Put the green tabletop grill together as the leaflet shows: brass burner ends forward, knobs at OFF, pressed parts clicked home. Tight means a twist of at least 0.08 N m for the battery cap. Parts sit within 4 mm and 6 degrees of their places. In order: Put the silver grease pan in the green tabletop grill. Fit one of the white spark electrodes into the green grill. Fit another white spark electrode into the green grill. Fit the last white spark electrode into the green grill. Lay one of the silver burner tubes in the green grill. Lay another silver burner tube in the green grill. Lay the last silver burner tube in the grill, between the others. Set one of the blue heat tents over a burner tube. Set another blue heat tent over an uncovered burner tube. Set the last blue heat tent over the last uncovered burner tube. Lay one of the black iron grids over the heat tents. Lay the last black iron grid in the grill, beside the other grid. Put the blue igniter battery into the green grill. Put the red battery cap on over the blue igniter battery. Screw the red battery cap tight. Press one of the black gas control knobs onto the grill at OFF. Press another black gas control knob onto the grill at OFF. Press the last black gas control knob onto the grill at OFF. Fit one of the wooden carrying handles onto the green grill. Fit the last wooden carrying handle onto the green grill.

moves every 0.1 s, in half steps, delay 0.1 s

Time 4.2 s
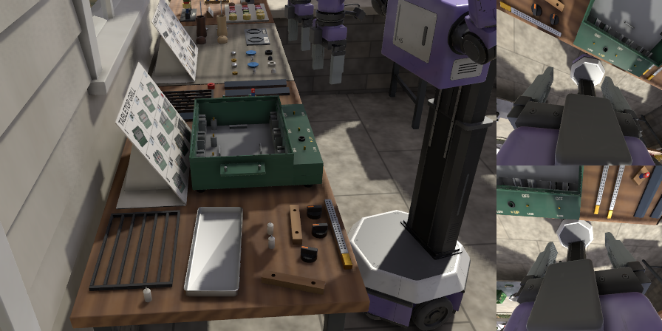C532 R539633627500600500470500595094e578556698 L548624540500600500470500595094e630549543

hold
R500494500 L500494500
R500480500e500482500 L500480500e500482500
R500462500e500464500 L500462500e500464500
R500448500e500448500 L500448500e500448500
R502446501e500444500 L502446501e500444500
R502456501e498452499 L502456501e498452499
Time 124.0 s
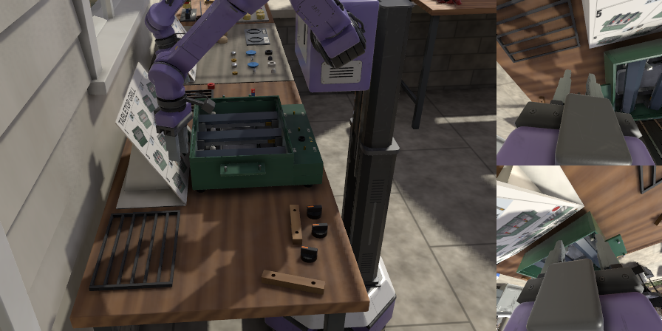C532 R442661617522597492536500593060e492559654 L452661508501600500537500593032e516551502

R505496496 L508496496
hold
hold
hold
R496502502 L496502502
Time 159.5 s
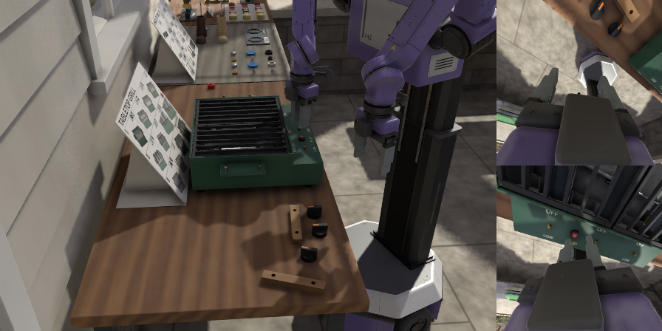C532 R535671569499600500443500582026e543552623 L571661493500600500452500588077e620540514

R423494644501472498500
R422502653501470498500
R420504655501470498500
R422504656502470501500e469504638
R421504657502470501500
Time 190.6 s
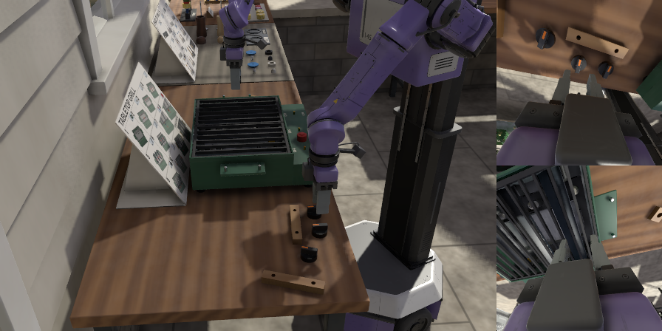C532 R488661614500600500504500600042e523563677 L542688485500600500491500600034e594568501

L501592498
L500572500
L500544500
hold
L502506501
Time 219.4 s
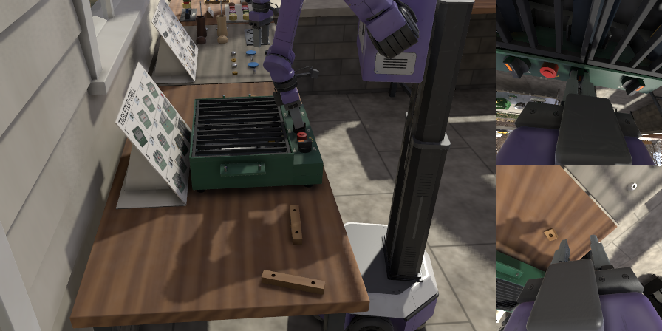C532 R511661714500600500559500581042e583568734 L537680580530596502494500600011e542549556

hold
L500498500500500500513
hold
L500500500
L500496500
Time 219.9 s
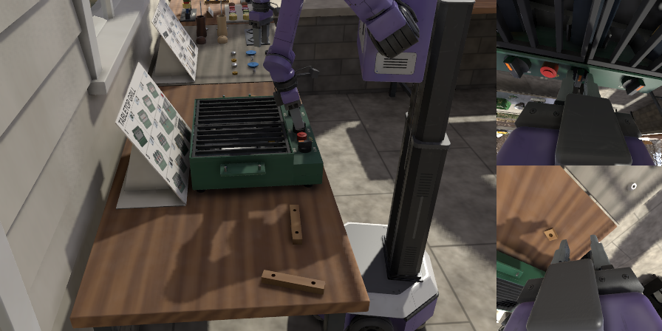C532 R511661714500600500559500581042e583568734 L537680580529596502494500600024e542549556

L500468497
L500438490500504500500
L496428460500518503500
L496438423500536507522
L491462380500556510500
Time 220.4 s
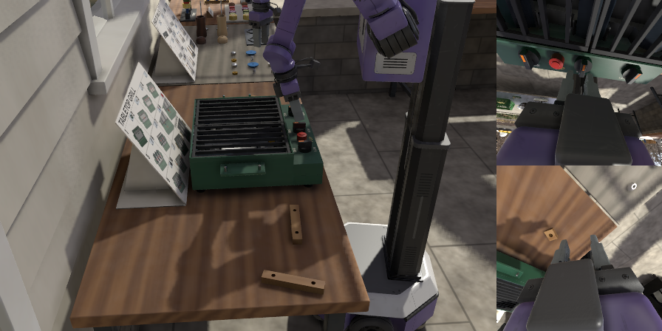C532 R511661714500600500559500581042e583568734 L536671577528596500500500600024e547544553

L486484349501570513500
L484502331503578512500
L483510325503582512500
L486520325505584514500e532510397
L485530326505584514500e532522390
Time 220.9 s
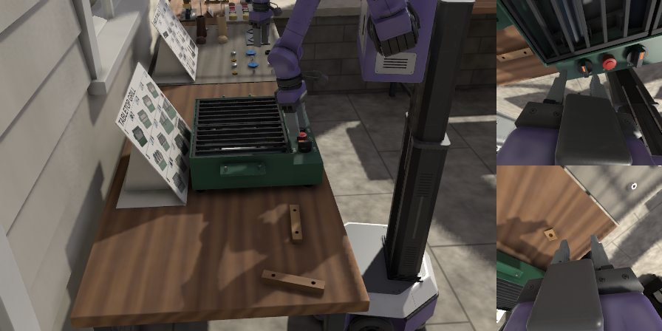C532 R511661714500600500559500581042e583568734 L533669546517598492547499588046e557539537

L484542331506582512500e531536382
L486552332507580510500e523544396
L486558335509580509500e518550407
L487560333510580507500e519556412
L489558334511580505500e527566408
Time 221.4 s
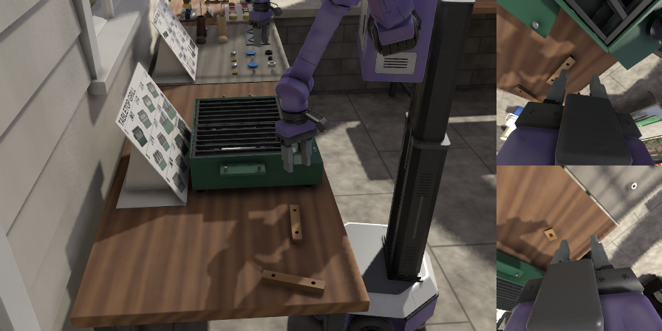C532 R511661714500600500559500581042e583568734 L529679509504600494590499543046e564549510

L489556337511578505500e534574409
L493550359509568504500e529572422
L496542389506554502500e521560444
L499526430502534501500e508538469
Le502518487
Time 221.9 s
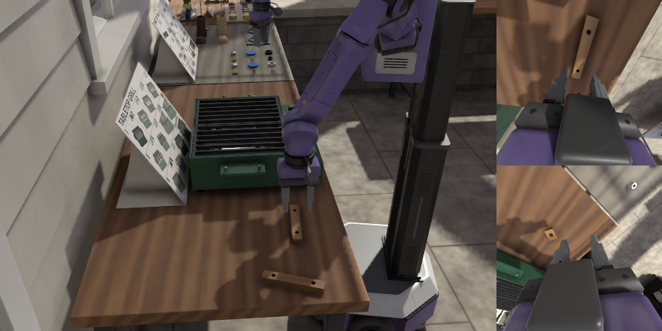C532 R511661713500600500559500581042e583568734 L527688484500600500600500502046e570561496

L499504487
hold
L501500498500500500500
hold
hold
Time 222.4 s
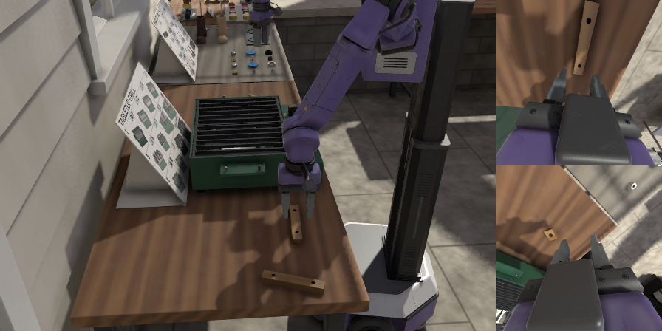C532 R511661714500600500559500581042e583568734 L527689481500600500600500498046e570563494

hold
hold
L502508528e472490519
L502520556e451488531
L504540567e435500532
L501560560
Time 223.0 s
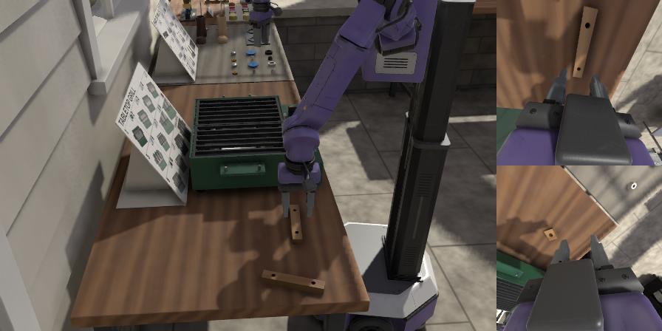C532 R511661714500600500559500581042e583568734 L528690484500600500600500498046e567562497

L502576538
L502582518
L501564506
L500542500
hold
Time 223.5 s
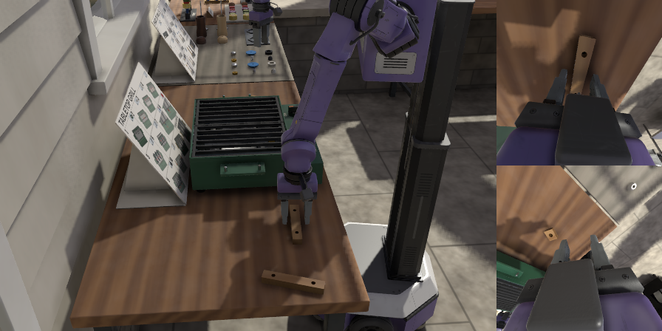C532 R511661714500600500559500581042e583568734 L528704492500600500600500498046e555570499

hold
hold
L500500500500500500460
L500500500500500500460
L500500500500500500472
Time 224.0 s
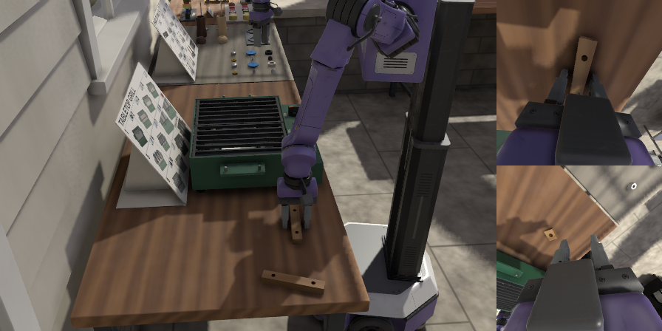C532 R511661714500600500559500581042e583568734 L528706492500600500600500498029e553572498

L500500500
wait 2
L499468502
L497434508500498500500
L491398530500490500500
L487380559500480500500
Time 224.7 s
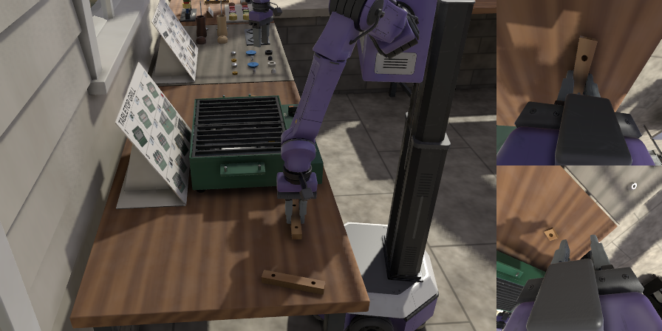C532 R511661714500600500559500581042e583568734 L527700493500600500600500498023e555568499

L480374586500472500500
L472378603501466498500
L468384615501462498500
L467396621501460498500
L464420635501456498500
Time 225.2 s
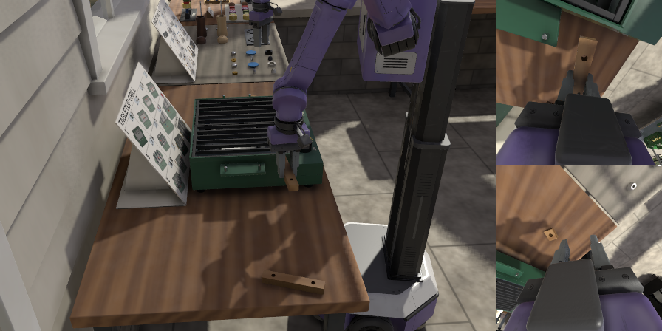C532 R511661714500600500559500581042e583568734 L522676511499600499598501520023e560548515

L459450648503452500500
L457474659503448500500
L456490663503446500500
L455496665503446500500
L455498665503446500500
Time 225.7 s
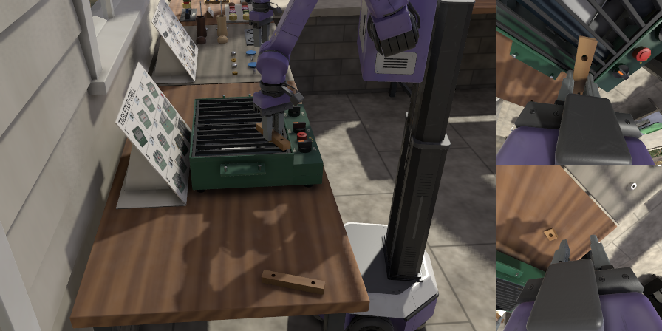C532 R511661714500600500559500581042e583568734 L513666544500600499583501556023e556539542

L457500666503446500500
L455500668502446501500
L455500668502446501500
L455500668503448500500
L457500669503448500500e489536598
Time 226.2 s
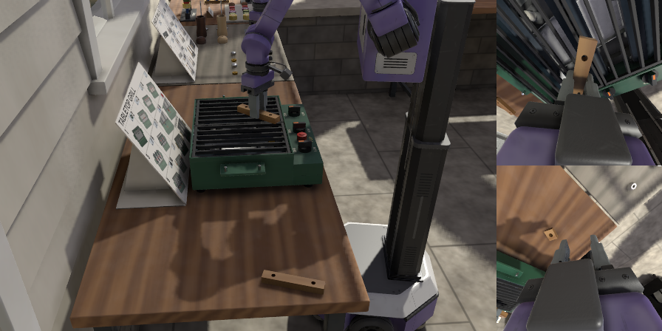C532 R511661714500600500559500581042e583568734 L503666577500600499556501583023e552543567

L457500669503448500500e481540575
L457500669503446500500e472544556
L455498668503446500500e462550542
L457498666503446500500e457558538
L456500663502446501500e454568536
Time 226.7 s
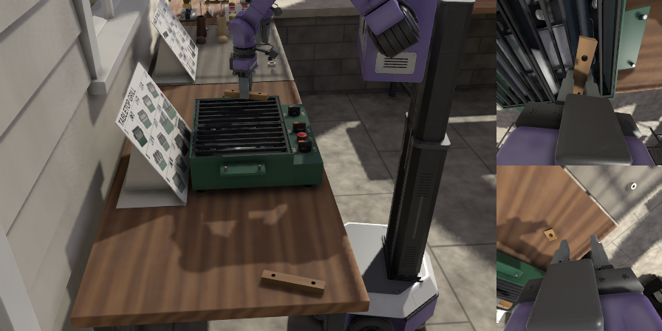C532 R511661714500600500559500581042e583568734 L494666610501600499522501597023e546552580

L459512648503450502500e451578534
L465528627503458502500e450586528
L476548588503470502500e451582516
L486560549e456570503
L495550521e469546495
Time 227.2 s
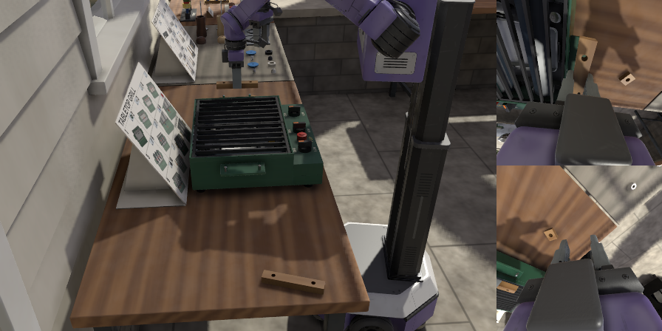C532 R511661714500600500559500581042e583568734 L488672634500600499496501600023e537568586

L498530506
hold
L500502500500500500500
hold
L500500500
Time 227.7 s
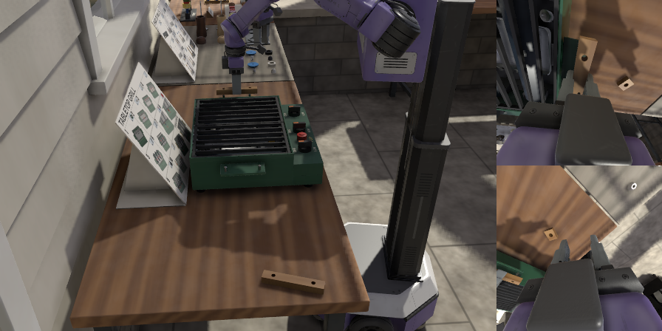C532 R511661714500600500559500581042e583568734 L488676635500600500495500600023e534571585

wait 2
L500502500
L500506500e494506495
L500514500e490512493
L500518500e489516492
L500514500e492512494
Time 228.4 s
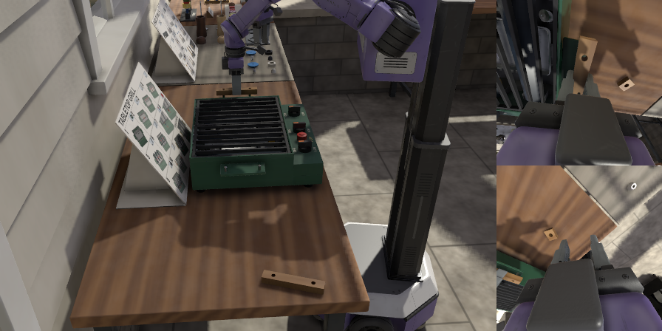C532 R511661714500600500559500581042e583568734 L488677635500600500495500600023e533573584

hold
hold
hold
L500516500e492514497
L500532500e486526492
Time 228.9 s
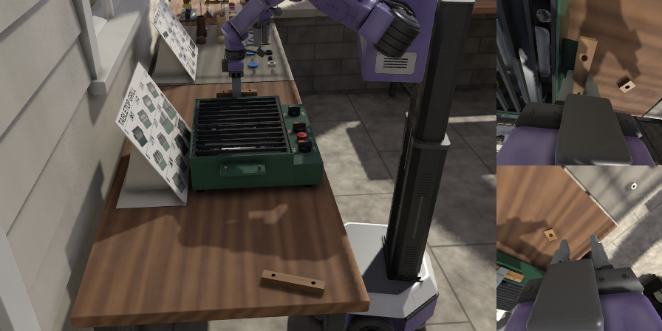C532 R511661714500600500559500581042e583568734 L488678635500600500495500600023e533574584

L500536500e486528495
L500526500e491520496
L501510498
L501498498
L501496498
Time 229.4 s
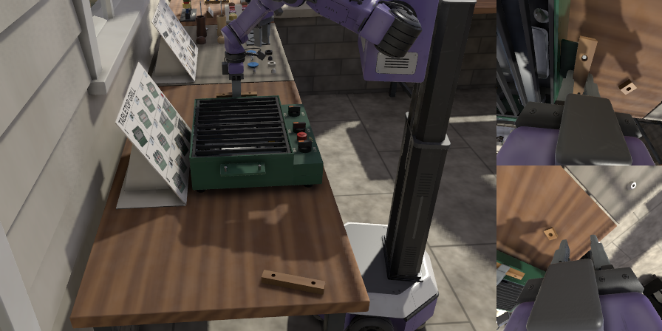C532 R511661714500600500559500581042e583568734 L488681635500600500495500600023e531576582

hold
hold
hold
hold
L501496498500500500513
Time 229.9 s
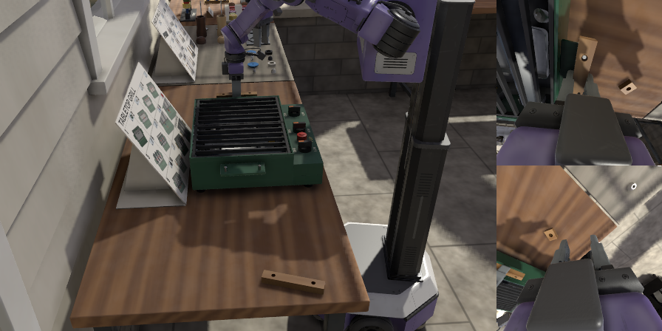C532 R511661714500600500559500581042e583568734 L488681635500600500495500600023e531576582

L500498500
hold
L502498501
L501468498
L503436492
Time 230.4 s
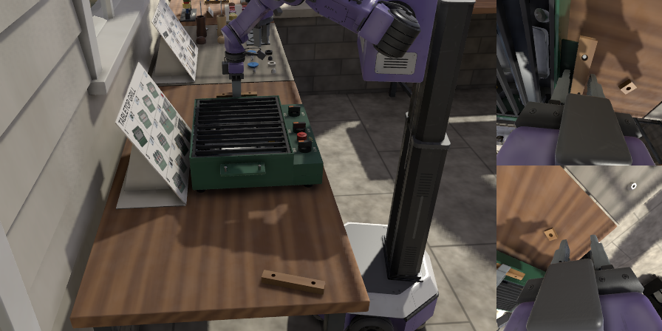C532 R511661714500600500559500581042e583568734 L488680635500600500495500600036e531575582

L509420467
L516426433500502500510
L525452390500506500500e516422416
L533478356500508500500e515428397
L539496336498508499500e518436387
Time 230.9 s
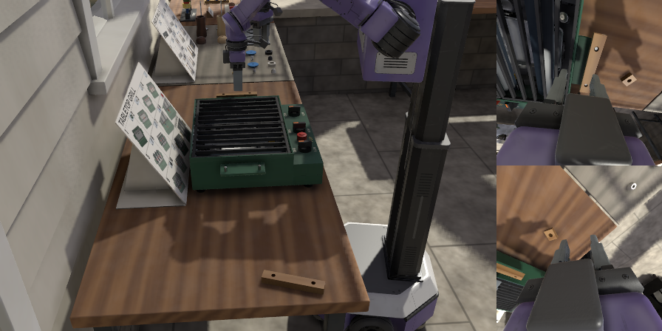C532 R511661714500600500559500581042e583568734 L490668626499600500496500600046e534563574

L542502328500508497500
L544504327500508497500
L544506327498508499500
L544506327498510499500
L544506327498510499500e544478381
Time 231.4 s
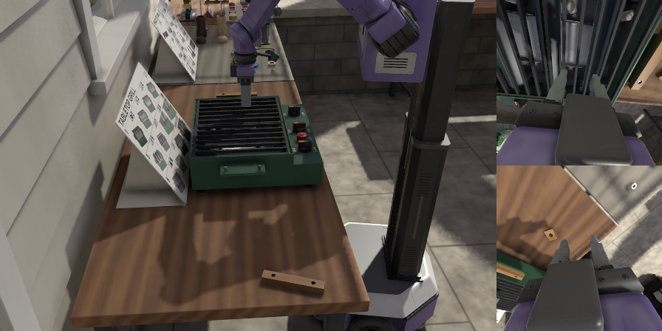C532 R511661714500600500559500581042e583568734 L498667588499600500502500600046e541550546

L544506327498510499500
L544508327498508499500
L542508326498508499500
L544506327498508499500e573506385
L544506327498508499500e582514386
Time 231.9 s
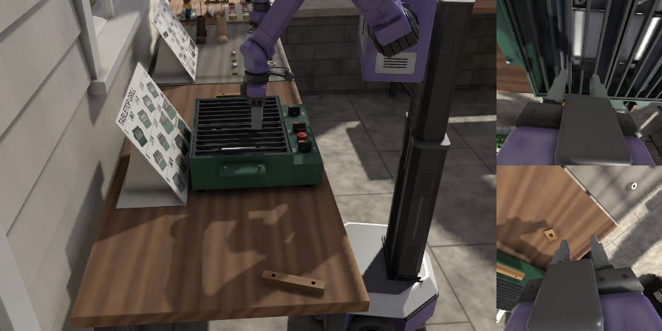C532 R511661714500600500559500581042e583568734 L506668553499600500508500600046e553548522

L544510327498508499500
L544518327498508499500e575516423
L545526328498510499500e554508455
L544532330498510499500e531502478
L542534328498508499500e514504488
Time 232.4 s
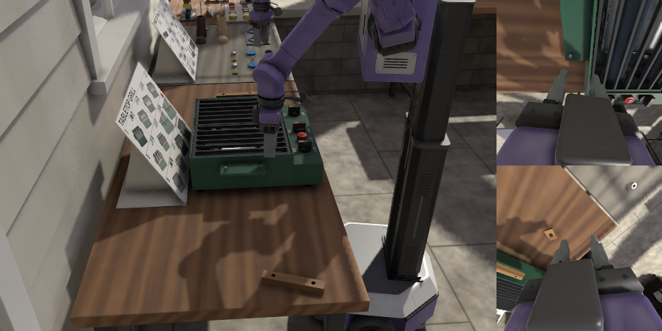C532 R511661714500600500559500581042e583568734 L514671522499600501514499599046e566551507

L541536327497508498500e502514484
L540536324496508499500e498524479
L540538324497508500500e494534471
L543538324497508500500e492542467
L542538326497508500500e487552463
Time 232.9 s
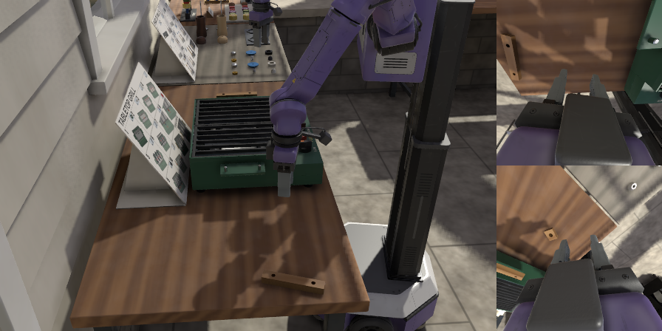C532 R511661714500600500559500581042e583568734 L522679484500600501520499598046e567556501

L542538326497508500500e484560461
L542538326496508499500e482570460
L541536330496508499500e487580456
L536532351497508500500e495578459
L528524382497506500500e496568468
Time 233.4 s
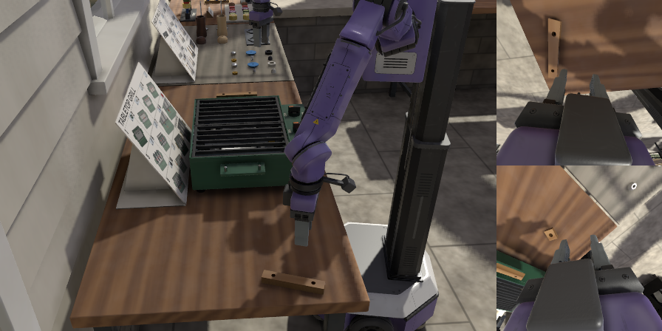C532 R511661714500600500559500581042e583568734 L530686450500600501526499597046e565570492

L519514425e497544480
L511506461
hold
hold
hold
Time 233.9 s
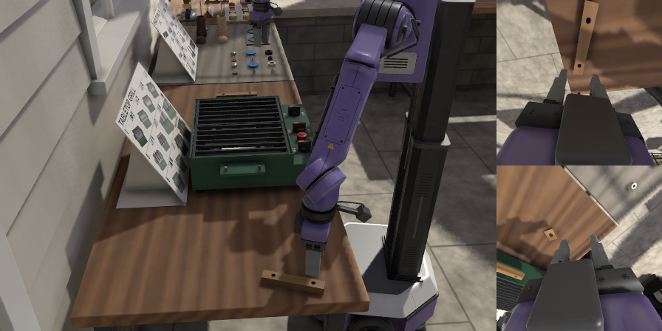C532 R511661714500600500559500581042e583568734 L533689438500600500528500596046e565576490

L501500498
hold
hold
hold
L471508509
L447518516
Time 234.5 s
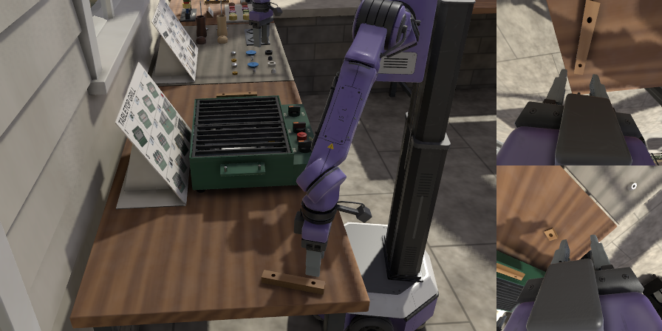C532 R511661714500600500559500581042e583568734 L533689438500600500528500596046e565576490

L436540520
L444560516
L465578511
L484582505
L497564500
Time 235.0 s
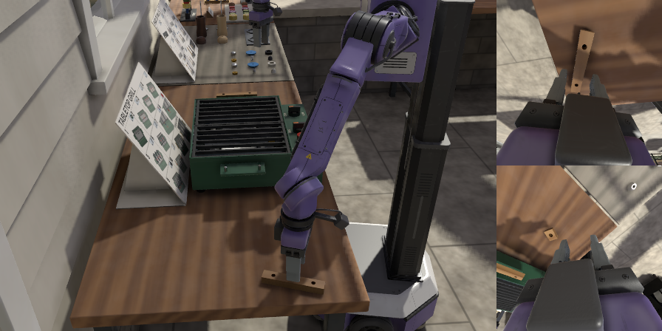C532 R511661714500600500559500581042e583568734 L523698441500600500528500596046e560585489

L501540498
L500518500
hold
hold
L500500500500500500460
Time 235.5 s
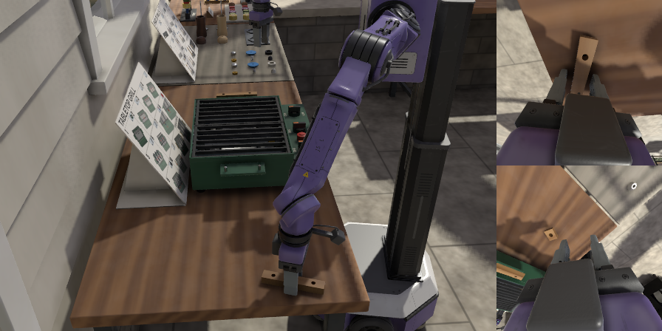C532 R511661714500600500559500581042e583568734 L522706441500600500528500596046e559592488

L501500498500500500460
L501500498500500500460
hold
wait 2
L496468509
L491438523500498500500
